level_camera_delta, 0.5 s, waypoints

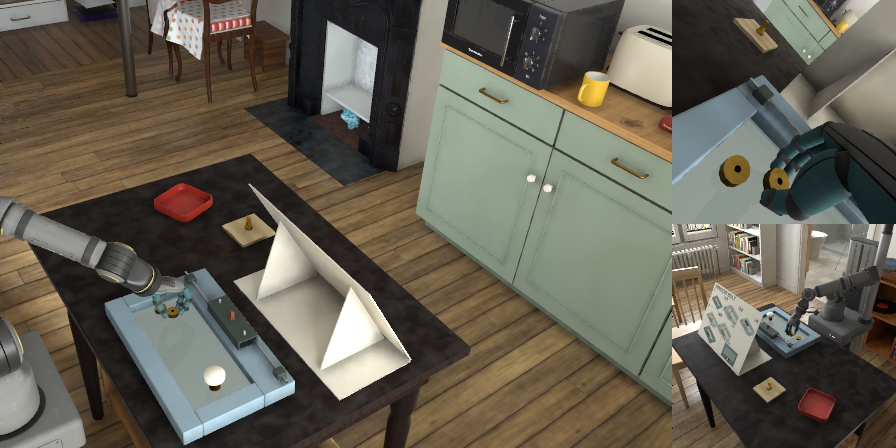R -271 1069 1105, 0 100 0, 82 0 57, 18, tips 12 24 104, 20 54 105, 5 56 106. Base. Camera 1851, 5 59 81, 100 -8 0

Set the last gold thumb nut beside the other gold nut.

R500513500500500500485t500507498i500497500m500495498 B500500500
